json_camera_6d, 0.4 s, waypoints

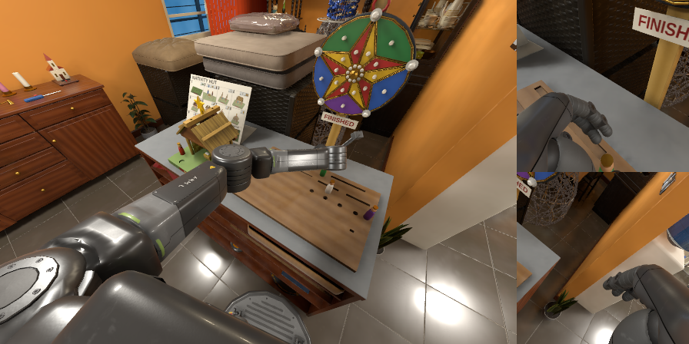R 503 -8 204, 1 68 73, 50 -64 59, 96, tips 15 -12 123, 21 106 124, 4 106 125, -13 107 122, -28 104 102. L 290 -49 723, 53 36 77, 45 65 -61, 38, tips 15 -20 125, 24 -73 125, 6 -73 125, -10 -40 66, -21 -39 59. Base. Head 20 46. Camera 607, -1 -68 -73
{"right": {"position": [0.503, -0.008, 0.204], "rotation": [-0.866, -0.361, 0.347, 0.500, -0.636, 0.588], "gripper": 0.096, "thumb": [0.015, -0.012, 0.123], "index": [0.021, 0.106, 0.124], "middle": [0.004, 0.106, 0.125], "ring": [-0.013, 0.107, 0.122], "little": [-0.028, 0.104, 0.102]}, "left": {"position": [0.290, -0.049, 0.723], "rotation": [0.718, -0.673, -0.181, 0.452, 0.648, -0.613], "gripper": 0.038, "thumb": [0.015, -0.020, 0.125], "index": [0.024, -0.073, 0.125], "middle": [0.006, -0.073, 0.125], "ring": [-0.010, -0.040, 0.066], "little": [-0.021, -0.039, 0.059]}, "base": [0.000, 0.000, 0.000], "head": [0.349, 0.804]}

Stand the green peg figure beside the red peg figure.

{"right": {"position": [0.503, -0.008, 0.203], "rotation": [-0.866, -0.361, 0.347, 0.500, -0.637, 0.587], "gripper": 0.096, "thumb": [0.015, -0.012, 0.123], "index": [0.021, 0.106, 0.124], "middle": [0.004, 0.106, 0.125], "ring": [-0.013, 0.107, 0.122], "little": [-0.028, 0.104, 0.102]}, "left": {"position": [0.290, -0.009, 0.765], "rotation": [0.717, -0.673, -0.182, 0.452, 0.647, -0.613], "gripper": 0.039, "thumb": [0.015, -0.020, 0.125], "index": [0.024, -0.073, 0.125], "middle": [0.006, -0.074, 0.125], "ring": [-0.010, -0.040, 0.066], "little": [-0.021, -0.040, 0.059]}, "base": [0.000, 0.000, 0.000], "head": [0.348, 0.803]}
